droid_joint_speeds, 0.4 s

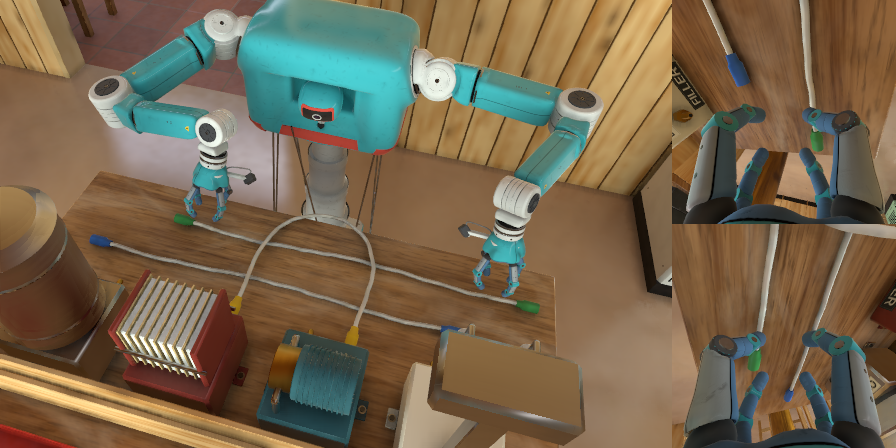R joints 68 48 -58 122 64 -104 114, 430 -183 106, 31 -12 -94, 78 -53 33, 57, tips 0 -35 124, 35 0 123, 0 35 123, -35 0 124. L joints 30 92 -31 111 78 -73 63, 437 500 106, 31 11 -95, -80 -51 -32, 57, tips 0 35 123, 35 0 123, 0 -35 123, -35 0 123. Torso joints 441. Base. Camera 1088 268 1011, -61 -13 -78, -26 96 5

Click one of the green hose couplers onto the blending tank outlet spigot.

[0.10, 0.19, -0.36, 0.19, 0.10, 0.15, 0.69, 0.55, 0.000, 0.000, 0.000, 0.000, 0.000, 0.000, 0.000, 0.000, 0.000, 0.000, 0.000, 0.000, -0.36, 0.25, -0.01, 0.00, 0.00, 0.32, 0.38, 0.55, 0.000, 0.000, 0.000, 0.000, 0.000, 0.000, 0.000, 0.000, 0.000, 0.000, 0.000, 0.000, 0.000, 0.000, 0.000, 0.000]
